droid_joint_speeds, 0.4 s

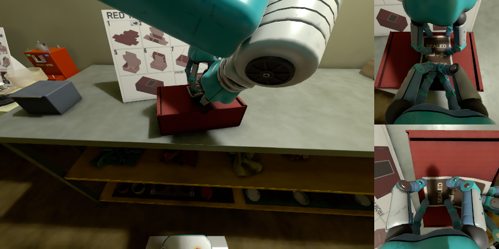R joints 98 16 -111 59 118 -63 -92, 534 -46 91, 0 -2 -100, -82 57 -1, 52, tips 0 -33 124, 33 0 123, 0 33 123, -32 0 123. L joints 86 2 -94 87 39 -94 -104, 458 -57 103, 73 16 -67, 60 -61 52, 0, tips 0 6 122, 6 0 122, 0 -7 122, -7 0 122. Torso joints 470. Base. Head 0 43. Camera 160 0 269, 73 0 -68, 0 -100 0

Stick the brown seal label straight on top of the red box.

[-0.06, -0.03, 0.00, -0.05, -0.03, 0.02, -0.02, 0.58, 0.000, 0.000, 0.000, 0.000, 0.000, 0.000, 0.000, 0.000, 0.000, 0.000, 0.000, 0.000, 0.00, 0.00, 0.00, -0.01, 0.00, 0.01, -0.01, 1.00, 0.000, -0.004, -0.004, -0.005, 0.000, -0.005, 0.001, 0.007, -0.004, 0.005, 0.000, -0.004, -0.001, 0.000, 0.000, 0.000, 0.00, 0.00]
